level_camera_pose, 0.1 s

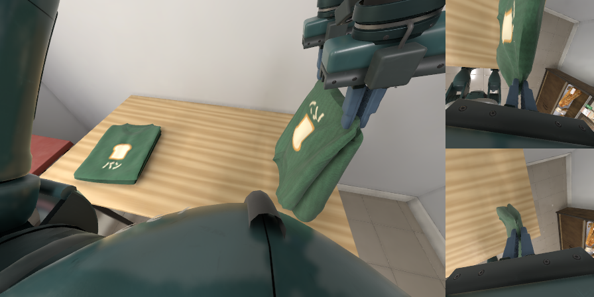R 264 170 399, 28 96 -8, 93 -29 -24, 7. L 216 156 193, 29 95 -8, 92 -30 -24, 7. Base. Head 12 50. Camera 578, 0 77 64, 100 0 0
R566542350528596492593471476007 L554539298529595492592470476007 B500500500 E500500

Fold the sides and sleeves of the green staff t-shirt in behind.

R566542349530595493593469480007 L556539297531595493593468480006 E499499
